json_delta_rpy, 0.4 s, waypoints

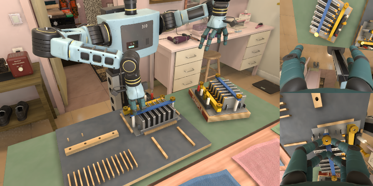R 435 -206 114, 2 8 -100, -96 27 0, 16, tips 17 -15 130, 19 18 131, -19 5 127, -19 -4 127. L 407 246 291, 0 0 -100, 0 -100 0, 112, tips 19 66 131, 19 -66 131, -19 -66 131, -19 66 131. Base. Camera 964 -511 607, -71 43 -56, 53 85 -3

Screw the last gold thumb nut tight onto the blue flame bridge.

{"right": {"position": {"x": 0.5, "y": -0.9, "z": 0.4}, "rotation": {"roll": 0.2, "pitch": -0.3, "yaw": -4.8}, "grip": 0.00, "thumb": {"thumb_x": 1.8, "thumb_y": 25.9, "thumb_z": -13.6}, "index": {"index_x": -0.5, "index_y": -37.9, "index_z": -23.5}, "middle": {"middle_x": 0.0, "middle_y": -28.3, "middle_z": -20.9}, "ring": {"ring_x": 0.0, "ring_y": 28.0, "ring_z": -21.0}}, "left": {"position": {"x": -0.3, "y": 0.9, "z": -0.1}, "rotation": {"roll": 0.0, "pitch": -0.1, "yaw": 0.0}}, "base": {"forward": 0.0, "left": 0.1, "turn_left": 0.0}}
